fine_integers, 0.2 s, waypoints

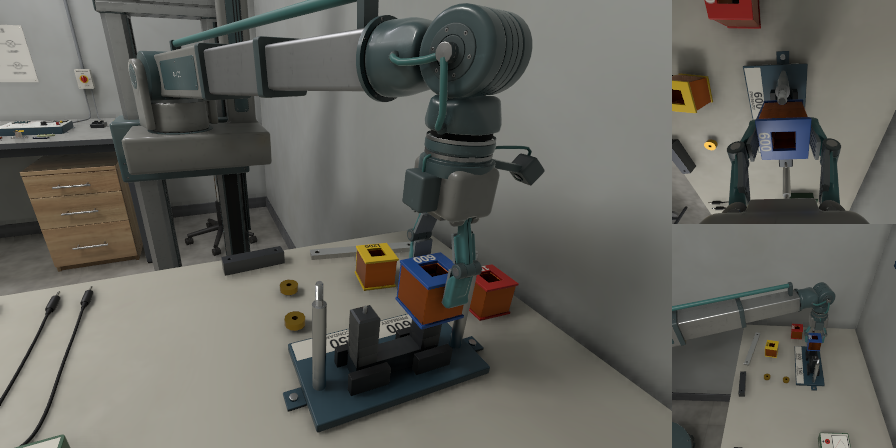R 825 268 127, 0 0 -100, 100 1 0, 57. Camera 1096 37 349, -84 33 -42, 36 93 2
82474,26767,12716,-22145,-22282,58,5678

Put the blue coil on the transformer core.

82486,26771,10086,-22148,-22285,54,4678
